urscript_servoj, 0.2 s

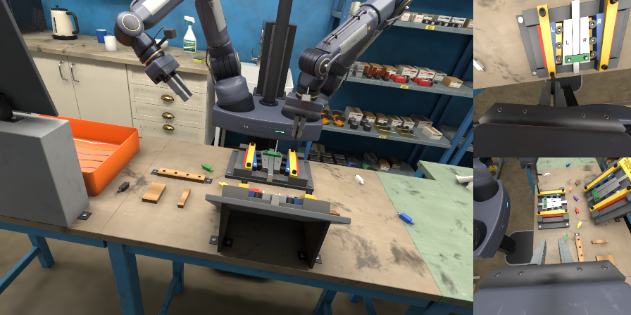R joints -9 23 -41 93 36 85 50, 432 -251 214, 0 71 -70, 100 1 0, 24. L joints -3 26 24 115 -33 57 -144, 367 98 118, -4 0 -100, -23 -97 1, 6. Torso joints 579. Base. Camera 1174 -26 487, -85 -6 -52, -14 99 10
servoj([-0.1614, 0.3972, -0.7108, 1.6246, 0.6289, 1.4891, 0.8813]) # right
rq_move(200) # right
servoj([-0.0593, 0.4612, 0.4222, 2.0105, -0.5787, 0.9947, -2.5140]) # left
rq_move(242) # left
set_torso([0.579])
set_base([0.000, 0.000, 0.0000])

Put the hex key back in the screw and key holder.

servoj([-0.1890, 0.3884, -0.7027, 1.6471, 0.6315, 1.4621, 0.9028]) # right
servoj([-0.0700, 0.4583, 0.4097, 2.0096, -0.5691, 0.9922, -2.4517]) # left
rq_move(254) # left
